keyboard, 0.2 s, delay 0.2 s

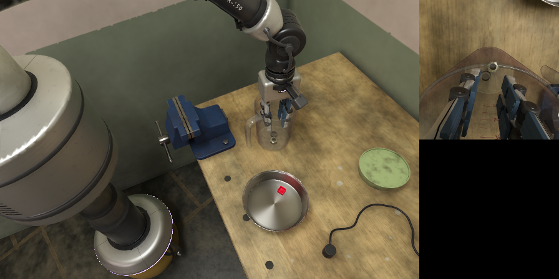R 99 601 481, 0 100 0, -98 0 -17, 30. Camera 1574, -11 81 58, 99 13 0

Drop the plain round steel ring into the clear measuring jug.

> r41 w1
